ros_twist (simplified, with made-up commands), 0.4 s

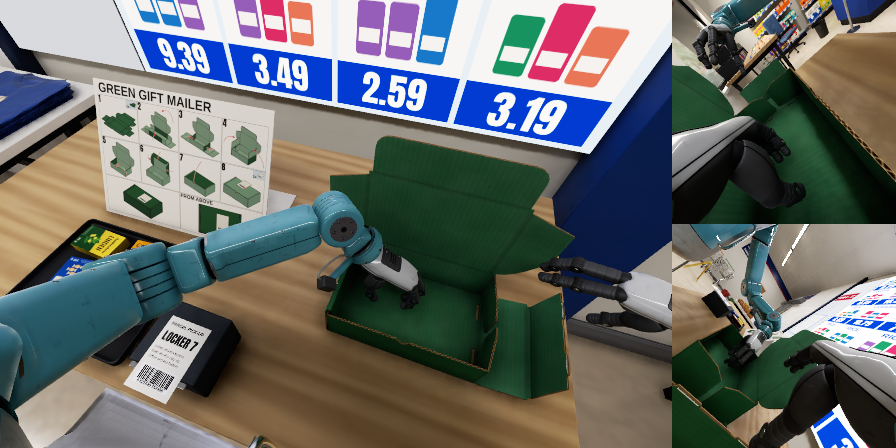R 474 -229 157, 33 53 -79, 7 82 57, 96, tips 15 -12 123, 21 105 124, 4 106 125. L 450 25 31, 0 0 -100, -16 99 0, 42, tips 15 -18 124, 21 -75 125, 4 -75 125. Base. Head 19 50. Camera 146 25 595, 61 21 -77, 33 -94 0

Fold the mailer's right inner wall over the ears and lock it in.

right_twist: {linear: {x: 0.014, y: -0.005, z: -0.169}, angular: {x: 0.47, y: 0.36, z: 0.06}}
right_gripper: {position: 0.096}
right_thumb: {thumb_x: 0.000, thumb_y: 0.000, thumb_z: 0.000}
right_index: {index_x: 0.000, index_y: 0.000, index_z: 0.000}
right_middle: {middle_x: 0.000, middle_y: 0.000, middle_z: 0.000}
left_twist: {linear: {x: 0.000, y: -0.001, z: -0.039}, angular: {x: 0.00, y: 0.00, z: 0.00}}
left_gripper: {position: 0.042}
left_thumb: {thumb_x: 0.000, thumb_y: 0.000, thumb_z: 0.000}
left_index: {index_x: 0.000, index_y: 0.000, index_z: 0.000}
left_middle: {middle_x: 0.000, middle_y: 0.000, middle_z: 0.000}
cmd_vel: {linear: {x: 0.000, y: 0.000}, angular: {z: 0.000}}
head: {pan: 0.00, tilt: 0.00}
